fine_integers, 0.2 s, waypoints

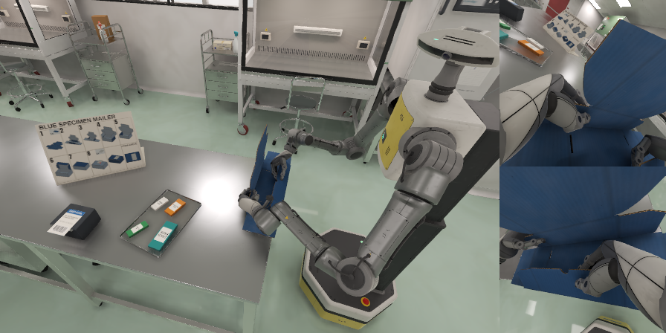R 510 -18 41, -33 78 -54, 88 4 -47, 0, tips 17 44 134, 25 59 135, 7 55 135, -12 56 130. L 618 132 61, 4 -94 -34, -100 -6 4, 0, tips 17 -42 133, 24 -56 135, 4 -57 136, -11 -61 130. Base. Camera 427 874 894, 20 -72 -66, -96 -29 3
51015,-1781,4101,-16720,-13666,-3366,0,1748,4380,13353,2517,5880,13521,692,5546,13486,-1157,5649,12974,61807,13156,6111,15269,-13924,10256,0,1729,-4228,13298,2444,-5558,13456,448,-5707,13577,-1105,-6074,12977,0,0,0

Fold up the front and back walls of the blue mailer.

51040,-1760,3781,-16747,-13708,-3345,0,1060,6889,12232,2274,4616,13007,565,4790,13036,-1146,5651,12993,61803,13067,6078,15270,-13912,10217,0,1429,-6328,12398,2287,-4759,13155,532,-4243,12731,-1104,-6049,12967,8,13,-2
